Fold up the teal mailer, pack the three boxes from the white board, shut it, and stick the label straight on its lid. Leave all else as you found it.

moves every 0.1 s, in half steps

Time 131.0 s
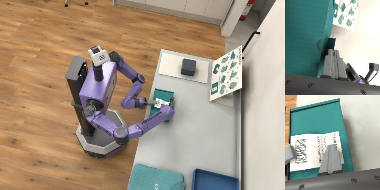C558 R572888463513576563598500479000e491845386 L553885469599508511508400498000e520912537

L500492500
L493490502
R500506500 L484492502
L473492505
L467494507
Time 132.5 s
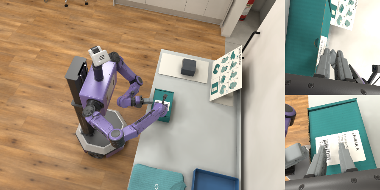C558 R559886465513577563598500480029e485842381 L546882470599508511508400498015e516916535

R484530502
R495522502
hold
hold
hold
R499482497 L506476507499500502503
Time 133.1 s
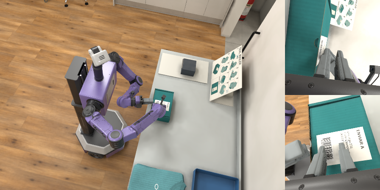C558 R557888466513576563598500480029e484843380 L545882470599508511508400498015e516916534

R496456488499500502509 L513450518500500504519
R491430462 L521426545501500509500
R484414434500500500517e460484476 L530416573504500512518
R479412410e450492468 L536416597505500515500
R477418397500500500508e446496467 L538420607504498517508
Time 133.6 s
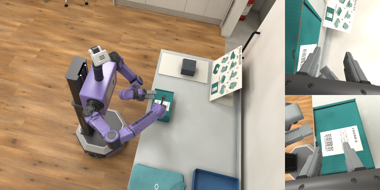C558 R556876457513576563598500480047e478840377 L550870480598514511514401497052e517915535

R478424395e447496471 L535434595503498514500
R478432402500500500505e454496476 L526450576502498511500
R481442416e464496482 L514468546
R484454434e473496487 L508484524
R490472458 L503494510
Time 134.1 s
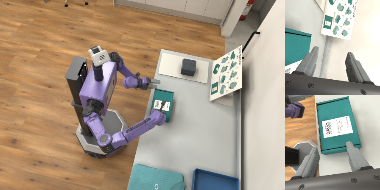C558 R552864440514576563598500479060e469839372 L554860493597521512522402496061e516916535

hold
hold
R499498497
hold
hold
